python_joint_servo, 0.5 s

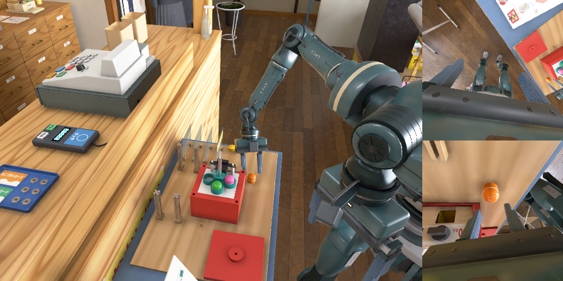R joints 40 103 -98 104 -37 35 -119, 207 -445 70, 15 49 -86, -96 29 0, 46. L joints 112 30 -82 99 -68 105 -106, 406 94 448, 0 0 -100, 0 -100 0, 110. Torso joints 491. Base. Camera 717 275 876, -34 -72 -61, -91 42 1
right.servo_j([0.702, 1.798, -1.711, 1.824, -0.649, 0.614, -2.073])
right.gripper.move(0.046)
left.servo_j([1.952, 0.519, -1.431, 1.734, -1.180, 1.828, -1.851])
left.gripper.move(0.110)
torso.move(0.491)
base.move(0.000, 0.000, 0.000)

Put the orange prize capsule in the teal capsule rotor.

right.servo_j([0.706, 1.781, -1.737, 1.793, -0.621, 0.611, -2.113])
left.servo_j([1.952, 0.518, -1.431, 1.733, -1.180, 1.829, -1.850])
